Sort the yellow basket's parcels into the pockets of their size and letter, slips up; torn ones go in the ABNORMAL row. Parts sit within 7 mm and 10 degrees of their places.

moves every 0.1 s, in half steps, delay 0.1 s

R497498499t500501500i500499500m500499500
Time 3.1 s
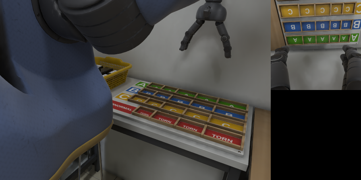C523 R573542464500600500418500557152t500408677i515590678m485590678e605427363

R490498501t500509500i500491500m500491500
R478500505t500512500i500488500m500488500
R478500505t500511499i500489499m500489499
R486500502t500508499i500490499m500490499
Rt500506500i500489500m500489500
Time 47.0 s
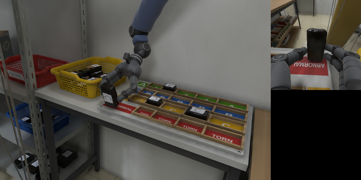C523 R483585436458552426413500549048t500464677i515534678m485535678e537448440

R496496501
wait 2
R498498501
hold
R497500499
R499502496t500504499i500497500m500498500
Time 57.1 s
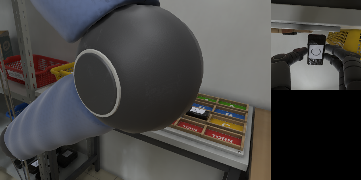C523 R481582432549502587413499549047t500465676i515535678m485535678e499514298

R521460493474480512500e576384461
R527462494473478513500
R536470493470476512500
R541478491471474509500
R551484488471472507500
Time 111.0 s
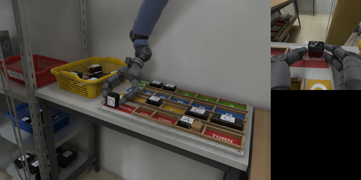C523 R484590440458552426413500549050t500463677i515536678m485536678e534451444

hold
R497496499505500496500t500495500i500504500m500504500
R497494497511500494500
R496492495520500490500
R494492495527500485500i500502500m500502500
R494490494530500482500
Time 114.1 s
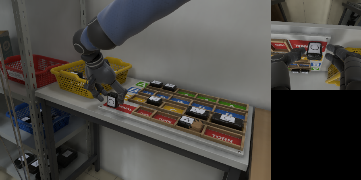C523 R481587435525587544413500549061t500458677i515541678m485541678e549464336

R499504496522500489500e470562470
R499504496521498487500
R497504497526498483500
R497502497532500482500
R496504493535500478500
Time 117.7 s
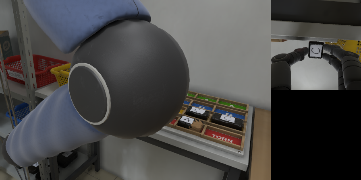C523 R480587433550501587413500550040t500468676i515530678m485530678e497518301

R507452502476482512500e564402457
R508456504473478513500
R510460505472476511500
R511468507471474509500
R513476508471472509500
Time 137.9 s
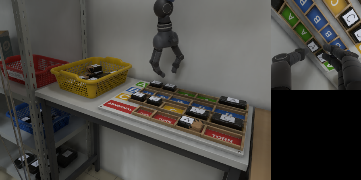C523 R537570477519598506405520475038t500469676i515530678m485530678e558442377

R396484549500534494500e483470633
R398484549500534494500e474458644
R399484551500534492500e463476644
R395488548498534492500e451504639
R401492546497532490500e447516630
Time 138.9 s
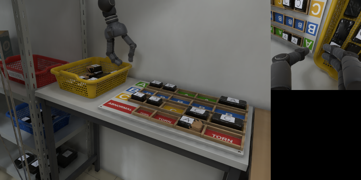C523 R488566501534593490411536529038t500469676i515530678m485530678e534436448

R423500535494526489500e399472613
R441500527497520490500e418472585
R460498519498512494500e437472560
R482498508497506499500e469482529
hold
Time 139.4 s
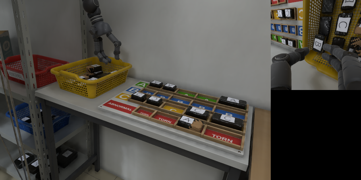C523 R473567508540590480421544542038t500469676i515530678m485530678e511427474

hold
hold
R494516500e487498511
R494534502e472494524
R494552502e460490532
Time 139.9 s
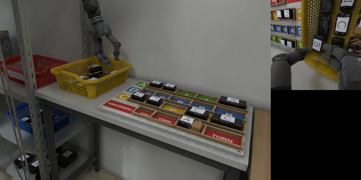C523 R473569508539590479421544542038t500469676i515530678m485530678e509426476

R496562499e467508527
R499546503503498501500e480516515
R499540496
R500518500
R497520497
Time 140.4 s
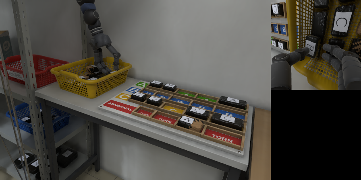C523 R473582509539590480420543542038t500469676i515530678m485530678e502427482

R490510503
R483502507
R482500510t500501500
R484498509t500496500i500505500m500505500
R490486503t500494500i500507500m500507500
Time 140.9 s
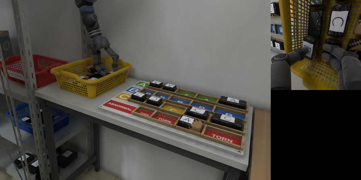C523 R471584510539590480420544542041t500467677i515530678m485530678e500430483

R496476499t500493500
R503474497504504505500t500497500
R507480496505506509500
R512486492508508512500t500501500
R512492492509508514500
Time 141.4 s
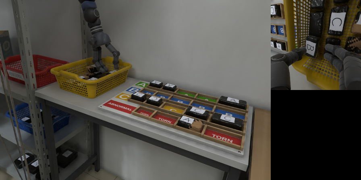C523 R471580510534592482420539545053t500461677i515537678m485537678e504427480

R512494492509510516500
R510494493510510518500e568512437
R512492492511510515500e577526423
R514494491511510515500
R512496492509508514500
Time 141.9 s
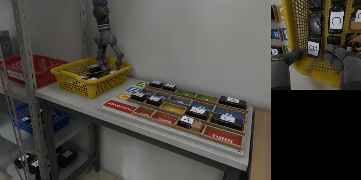C523 R475579508520597488420523555053t500461677i515537678m485537678e521428465

R507494496507506510500
R499496498
R497496499
hold
hold
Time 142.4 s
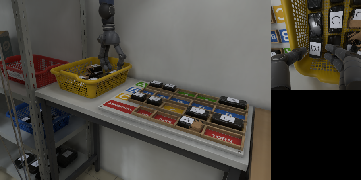C523 R476578507514599491420516558053t500461677i515537678m485537678e529429456

hold
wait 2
R497498499
hold
hold
R498504501497500497500
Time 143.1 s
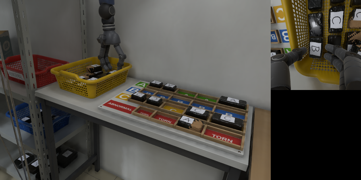C523 R477578507514599491420516558053t500461677i515537678m485537678e529429456

R498510501494500494500
R496516501494500494500
R498520501494500494500
R499522498
R497520497
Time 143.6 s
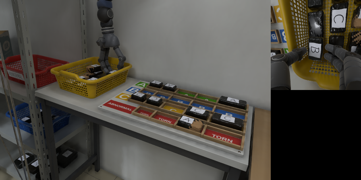C523 R477582507518598487421522558053t500461677i515537678m485537678e525431461

R497510499503500503500
R496500501507500508500
R496494501510500512500
R494494502513500515500
R492496502514500517500
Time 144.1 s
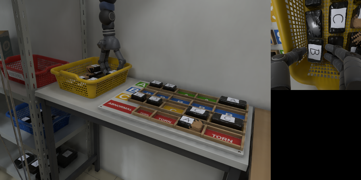C523 R476584508512599491420515558053t500461677i515537678m485537678e528434457

R493496504511500515500
R494496502508500512500e525502465
R494496502505500509500t500504500i500496500m500496500
R496498499504500505500t500512500i500488500m500488500
R496498501503500503500t500512500
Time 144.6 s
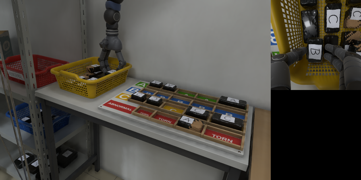C523 R475584509501600499419502559049t500463677i515535678m485535678e535434447

Rt500501500i500501500m500500499
Rt500503498i500500499m500498499
Rt500507497i500497498m500496498
Ri500495498m500494498
R497494499t500508498i500493498m500492498
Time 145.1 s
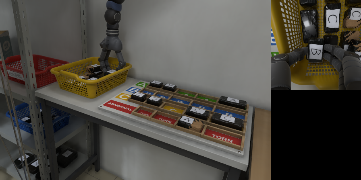C523 R475584509500600500419500559044t500466676i515533678m485533678e536434445

R497478499i500494499
R497458499m500493499
R500434500500494500500
R503418497500488500500e512442486
R517424486500476500500e517440476
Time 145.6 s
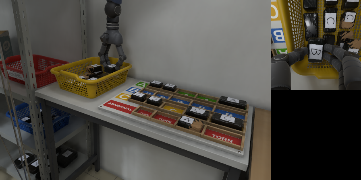C523 R475575508500600500418500557044t500466676i515532678m485533678e538430444

R533442473500468500500e523446461
R554466460500464500500e529462447
R567482454500462500500e539494425
R573496446498462501500e546516408
R579500444498462501500
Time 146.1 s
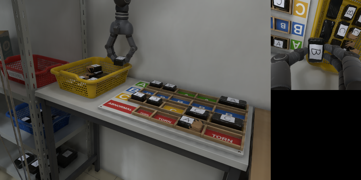C523 R488564500500600501404500529044t500466676i515532678m485533678e545418431

R581500443500462500500e538514408
R576506442500462500500e535526405
R579504444499464498500
R579506446499464498500
R579506446500462500500
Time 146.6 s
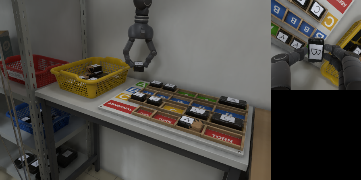C523 R510566485500600500400500496044t500466676i515532678m485533678e554421407

R576510442500462500500
R578510442499462498500
R579508444501462497500
R581508443500462500500
R580508441500462500500
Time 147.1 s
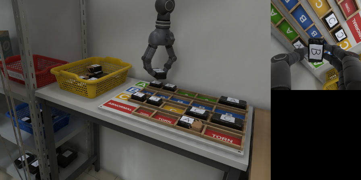C523 R531569470500600500407500462044t500466676i515532678m485533678e558420387

R579506444499462498500
R577508444499462498500
R577508446500462500500
R579508444500462500500
R580508441501462497500
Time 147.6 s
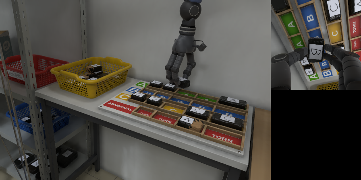C523 R552572455499600500426499433043t500466676i515532678m485533678e559420370

R578508442501464497500
R570512449499466498500
R562518457499470498500
R540524473500480500500
R515526487
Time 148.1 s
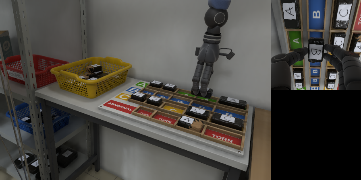C523 R571576442500600500449500414043t500466676i515532678m485533678e559420359

R501516497499498498500
hold
hold
hold
Re493570452
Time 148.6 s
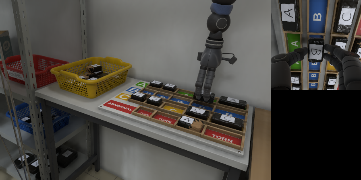C523 R573580441500600500451500413043t500466676i515532678m485533678e559422359

hold
hold
R496496501
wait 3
R499510498
R501524497502500499500
